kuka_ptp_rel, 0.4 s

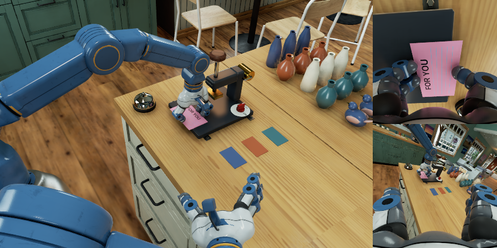R joints 51 13 9 126 69 73 -78, 401 -247 263, 56 82 -14, 81 -50 32, 115, tips 0 -72 116, 15 70 117, -15 70 117. L joints -8 67 -22 55 0 60 -1, 630 186 37, 0 0 -100, -100 0 0, 53, tips 0 39 110, 15 -37 111, -15 -37 111. Torso joints 269. Camera 132 -525 804, 41 61 -68, 84 -54 2

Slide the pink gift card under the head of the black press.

L: PTP_REL {A1 -0.33, A2 -0.65, A3 -0.05, A4 0.34, A5 -0.07, A6 0.36, A7 0.10}
L: GRIP(68.5)
L: SET_thumb({thumb_x 0.0, thumb_y 12.6, thumb_z 5.4})
L: SET_index({index_x 0.1, index_y -11.9, index_z 5.9})
L: SET_middle({middle_x 0.0, middle_y -12.9, middle_z 5.9})
